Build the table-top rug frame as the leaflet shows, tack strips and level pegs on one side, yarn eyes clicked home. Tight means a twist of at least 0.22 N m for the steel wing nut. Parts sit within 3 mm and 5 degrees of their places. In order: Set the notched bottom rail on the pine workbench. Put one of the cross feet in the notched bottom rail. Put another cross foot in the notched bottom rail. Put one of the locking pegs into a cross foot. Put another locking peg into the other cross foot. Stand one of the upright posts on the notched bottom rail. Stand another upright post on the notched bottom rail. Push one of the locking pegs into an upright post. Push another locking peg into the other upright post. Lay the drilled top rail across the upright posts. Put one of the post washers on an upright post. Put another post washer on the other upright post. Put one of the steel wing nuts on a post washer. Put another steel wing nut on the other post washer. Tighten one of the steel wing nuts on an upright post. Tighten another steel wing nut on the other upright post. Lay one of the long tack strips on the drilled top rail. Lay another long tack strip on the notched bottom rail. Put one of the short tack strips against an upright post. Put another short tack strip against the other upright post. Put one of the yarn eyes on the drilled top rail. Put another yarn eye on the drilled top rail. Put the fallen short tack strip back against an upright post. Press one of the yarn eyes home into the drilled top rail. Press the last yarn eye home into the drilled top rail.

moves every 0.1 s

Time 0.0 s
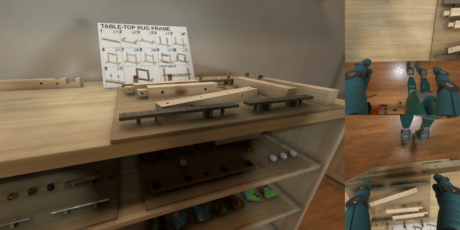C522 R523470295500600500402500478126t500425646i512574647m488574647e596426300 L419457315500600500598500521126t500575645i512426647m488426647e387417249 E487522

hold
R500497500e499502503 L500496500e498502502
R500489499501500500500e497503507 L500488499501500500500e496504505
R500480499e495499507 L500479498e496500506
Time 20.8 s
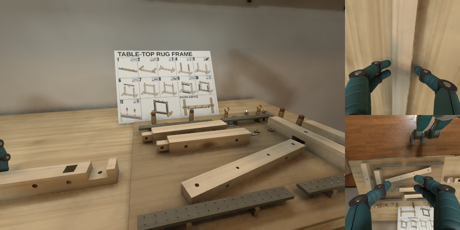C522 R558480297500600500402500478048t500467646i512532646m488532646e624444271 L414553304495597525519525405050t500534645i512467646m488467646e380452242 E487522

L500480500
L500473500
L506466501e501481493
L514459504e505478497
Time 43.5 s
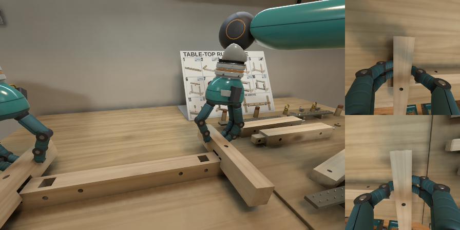C522 R527547334489599494597512521029t500477645i512523646m488523646e596486296 L429547312513599499597488521029t500523645i512477646m488477646e392450256 E487522

R500503500 L499503500500500499500
R501503500500500501500 L499503500
R501502500499500502500 L499502500500500498500
hold
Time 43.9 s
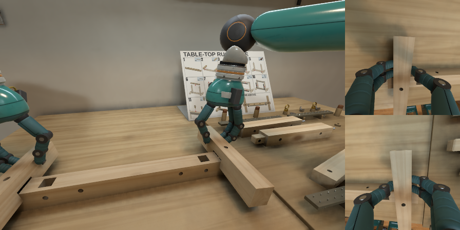C522 R527548334488599493597514521029t500477645i512523645m488523646e596486295 L429548313514599500597486521029t500523645i512477646m488477646e391451255 E487522

R501502501
R502501500 L499500500
R503501500 L497500499
R503501500501500499500 L498500499500500501500
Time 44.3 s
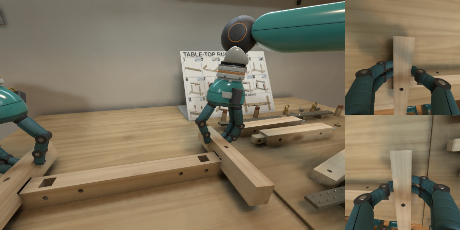C522 R527548334487599493597514521029t500476645i512522645m488522645e596486295 L429549313515599500597485521029t500523645i512477646m488477646e391452255 E487522

R501501500501500497500 L499500499499500503500
R500501499501499496500 L499500499499500504500
R499502499501499496500 L499501499499500504500e507494505
R499502500501500497500 L500501500499501504500
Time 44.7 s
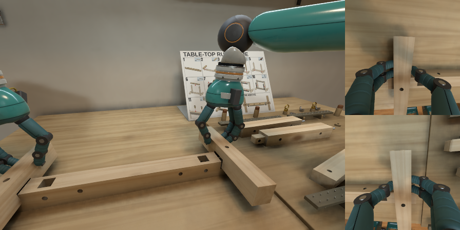C522 R528548334492600494597509522029t500476645i512522645m488522645e595486296 L428549312511599499597490522029t500523645i512477646m488478646e393450257 E487522

R499502500501500497500t500543475i500464481m500464480 L500500501499501504500
R499502500500500497500 L500500501499500503500
R499502500500500497500 L500501500499500503500
R499503500501500497500e496497503 L501502500499500503500
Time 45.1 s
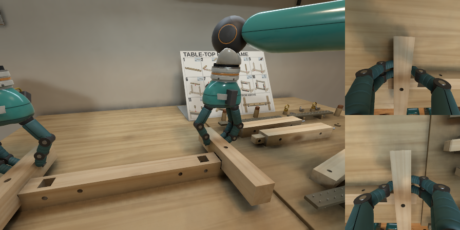C522 R527549334496600495598505522029t500476645i512522645m488522645e593486297 L429549312506600498598495522029t500523645i512477646m488477646e395449259 E487522

R499504500502500496500 L501503500499500504500
hold
hold
hold
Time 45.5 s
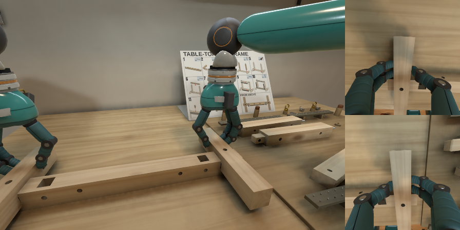C522 R527550334500600496598501522029t500476645i512522645m488522645e591485298 L429550312502600497598498522029t500523645i512477646m488477646e397449260 E487522

hold
R500502500 L501502500
R500506499500499502500 L501506500
R500508499501499502500 L501509500
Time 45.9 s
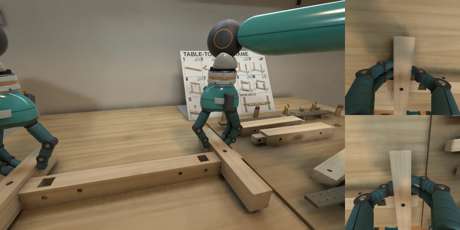C522 R527551334499600496598502522029t500476645i512522645m488522645e592486298 L429551312502600497598498522029t500523645i512477646m488477646e397450260 E487522

R501507500501500502500 L500507500
R500504500 L500504500
R500501500i500464482m500464482
hold
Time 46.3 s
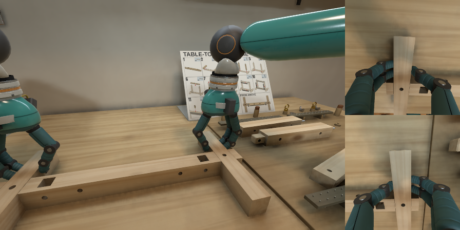C522 R527553334497600498597503522029t500476645i512522645m488522645e593487297 L429553313502600497598498522029t500523645i512477646m488477646e397451261 E487522

hold
R500501500t500524491i500480493m500480493 L500501500501500500500t500476491i500521492m500522492
Rt500499500i500499500m500499500 Lt500499500i500501500m500501500
Rt500499500i500501500m500501500 L500501500500500499500t500501500i500499500m500499500
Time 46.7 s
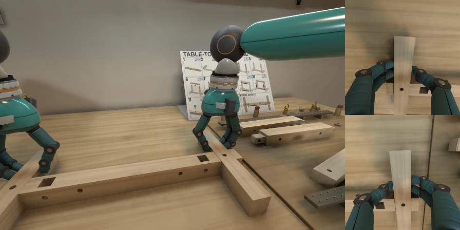C522 R527553334497600498597503522031t500475645i512523645m488523645e593487297 L429553313502600498598499521031t500525645i512477646m488477646e397451261 E487522

Rt500498500i500502500m500502500 Lt500502499i500497500m500497500
Rt500498500i500503500m500503500 Lt500502499i500497500m500497500
Rt500497500i500504500m500503500 Lt500503500i500497500m500497500
Ri500503500m500503500
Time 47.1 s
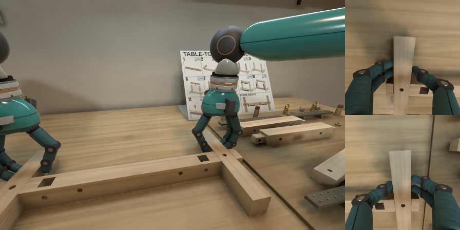C522 R527554334497600497597503522037t500472645i512526645m488526645e593487297 L429553313503600498598498522037t500528645i512473646m488473646e397451261 E487522

Rt500498500 L500500500i500498500m500498500
Rt500498500i500502501m500502501 Lt500501500i500498500m500498500
Ri500502501m500502501 Lt500501500
R500496500i500502501m500502501 L500496500t500501500
R500488500t500499500 L500488500
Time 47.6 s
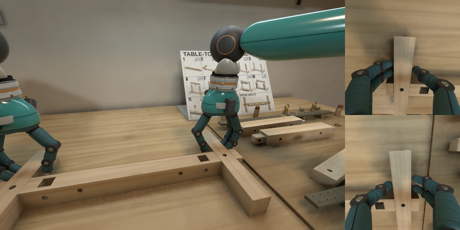C522 R527553334497600497597503522043t500469645i512529646m488529646e593487297 L429553312503600498598498522042t500530645i512471646m488471646e397451260 E487522

R502477502500498500500i500501500m500501500 L500477500500501500500t500501500
R505468505500494500500 L501467500500504500500
R513466512500485500500 L502458500500512500500e498478491
R524469521500474500500 L505449501500523500500e499475489
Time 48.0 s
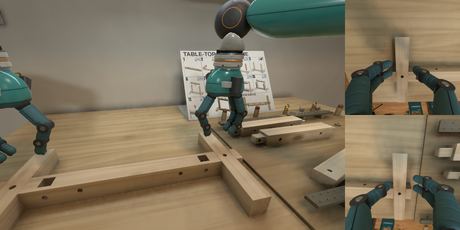C522 R530540337497600498594503533045t500469645i512530647m488530646e595480297 L429539313503600498599498513043t500530645i512471646m488471646e396443257 E487522

R532473526500468500500 L508445501500531500500e500476489
R534473528501465500500 L508443501501534500500e500478489
R533475527501464500500 L506449501500531500500e500483491
R532474528500464500500 L505458501500526500500e502486494
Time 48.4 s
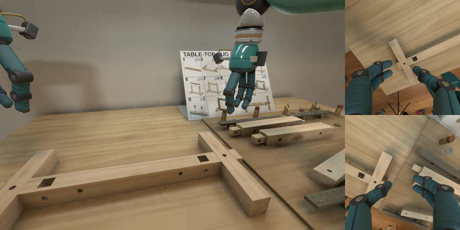C522 R544529348498600498566503575045t500469645i512530647m488530646e598473296 L432515313501600499594498467043t500531645i512471646m488471646e395434252 E487522

R533475528500465499500 L504473501500518500500
R533474528501465499500 L502487501
R533474527501464500500
R532474527501464500500 L500501500500500500500
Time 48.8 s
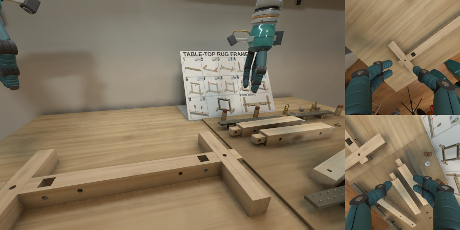C522 R558518361498600499519502598045t500469645i512530647m488530646e597467297 L433508313501600498588498452043t500531645i512471646m488471646e396432251 E487522

R529476525501467499500
R524480520501473499500
R516487513500482499500
R507495506500492500500 L500500500
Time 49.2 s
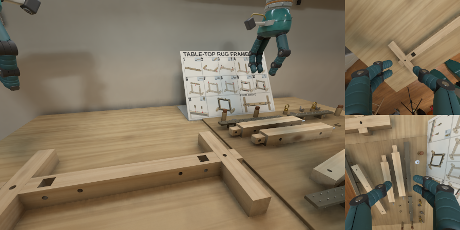C522 R569509369499600500480500598045t500469645i512530647m488530646e592462299 L433508313501600499588498452043t500531645i512471646m488471646e396432251 E487522

hold
hold
hold
B500499500
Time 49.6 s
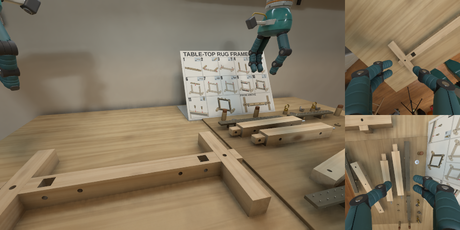C522 R569509370499600500478500598045t500469645i512530647m488530646e592462299 L433508313501600499588498452043t500531645i512471646m488471646e396432251 E487522

B500497499
B501493498
B501489498
B501486497
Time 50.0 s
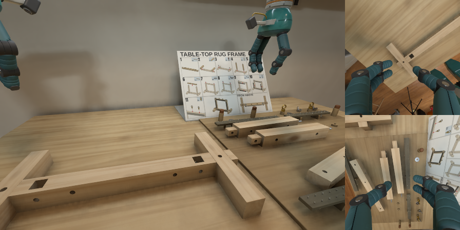C522 R569509370499600500478500598045t500469645i512530647m488530646e592462299 L433508313501600499588498452043t500531645i512471646m488471646e396432251 E487522

B502483496
B502480495
B502476495
B502473494
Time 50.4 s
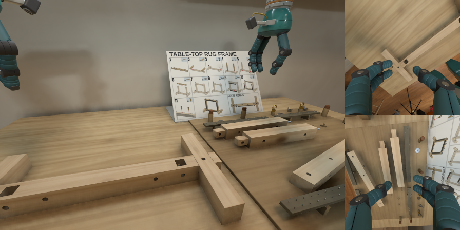C522 R569509370499600500479500598045t500469645i512530647m488530646e592462299 L433508313501600499588498452043t500531645i512471646m488471646e396432251 E487522

B503471493
B503469493
B503467493
B503466492
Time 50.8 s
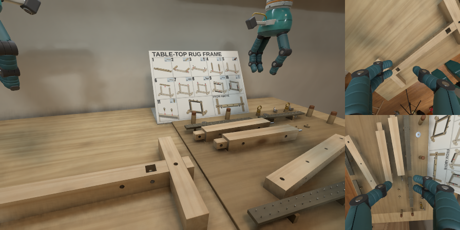C522 R569509370499600500479500598045t500469645i512530647m488530646e592462299 L433508313501600499588498452043t500531645i512471646m488471646e396432251 E487522

R501500500 B503464491
B503463491
B503462492
B504461492
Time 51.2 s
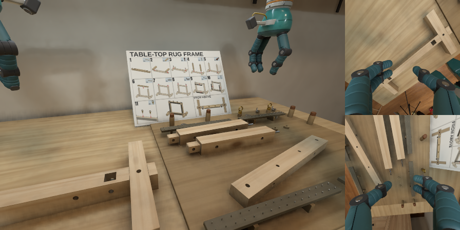C522 R569509370499600500479500598045t500469645i512530647m488530646e589462299 L433508313501600499588498452043t500531645i512471646m488471646e394432250 E487522

B504461491
B503462491
B503462491
B503463491
